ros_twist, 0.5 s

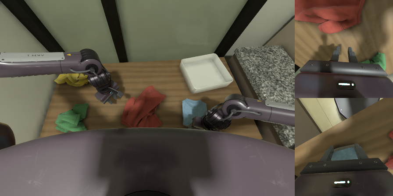R 243 -270 72, 0 1 -100, 30 95 1, 68. L 395 195 123, 0 0 -100, -83 56 0, 26. Base. Head 0 64. Camera 116 -1 723, 44 0 -90, 0 -100 0

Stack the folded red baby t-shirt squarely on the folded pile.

right_twist: {linear: {x: -0.001, y: 0.088, z: 0.057}, angular: {x: -0.01, y: 0.02, z: -0.59}}
right_gripper: {position: 0.026}
left_twist: {linear: {x: -0.006, y: -0.019, z: -0.020}, angular: {x: 0.00, y: 0.00, z: -0.45}}
left_gripper: {position: 0.026}
cmd_vel: {linear: {x: 0.000, y: 0.000}, angular: {z: 0.000}}
head: {pan: 0.00, tilt: 0.00}
